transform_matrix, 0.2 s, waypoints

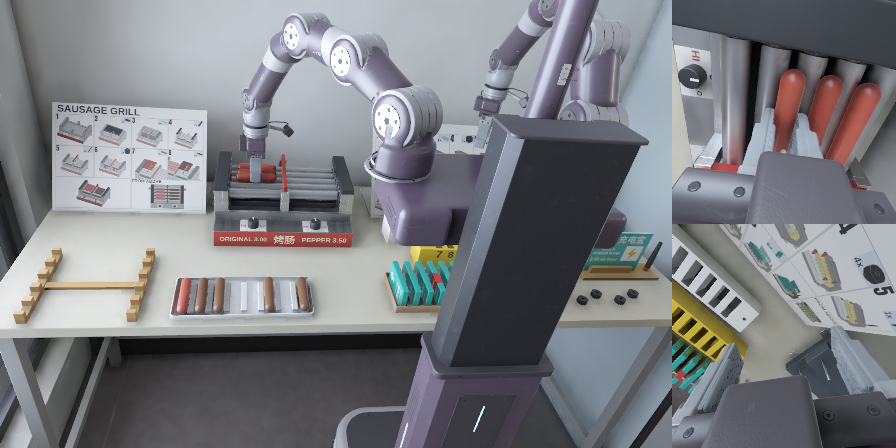R 494 -185 1101, 1 0 -100, 87 -50 1, 94. L 470 470 962, 1 0 -100, 100 0 1, 21. Base. Camera -786 457 1610, 83 -16 -53, -12 -99 10
right matrix: 0.500 0.866 0.005 0.494 0.866 -0.500 -0.002 -0.185 0.001 0.006 -1.000 1.101; gripper: 0.094
left matrix: -0.004 1.000 0.005 0.470 1.000 0.004 -0.003 0.470 -0.003 0.005 -1.000 0.962; gripper: 0.021
base: 0.000 0.000 0.000

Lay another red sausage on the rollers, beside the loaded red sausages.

right matrix: 0.500 0.866 0.006 0.494 0.866 -0.500 -0.001 -0.185 0.002 0.006 -1.000 1.101
left matrix: -0.004 1.000 0.006 0.469 1.000 0.004 -0.002 0.470 -0.002 0.006 -1.000 0.959; gripper: 0.018
